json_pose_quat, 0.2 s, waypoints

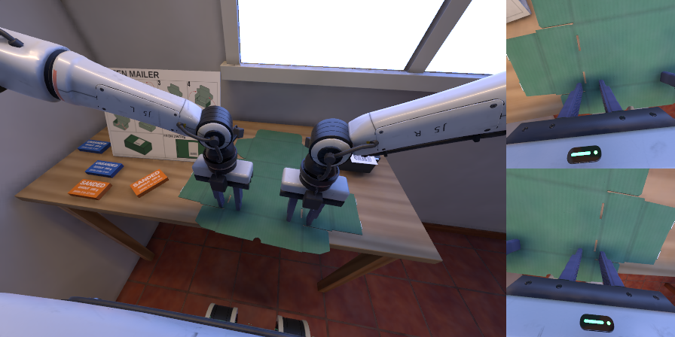R 380 -83 815, 0 -1 -100, -8 -100 1, 42. L 398 115 815, 1 0 -100, -8 -100 0, 41. Base. Head 8 47. Camera 148 11 1245, 68 10 -73, 14 -99 0
{"right": {"position": [0.380, -0.083, 0.815], "rotation": [0.003, 0.999, -0.040, -0.001], "gripper": 0.042}, "left": {"position": [0.398, 0.115, 0.815], "rotation": [0.000, 0.999, -0.040, 0.003], "gripper": 0.041}, "base": [0.000, 0.000, 0.000], "head": [0.141, 0.821]}

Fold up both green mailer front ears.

{"right": {"position": [0.380, -0.084, 0.810], "rotation": [0.003, 0.999, -0.040, -0.002], "gripper": 0.039}, "left": {"position": [0.398, 0.115, 0.811]}}
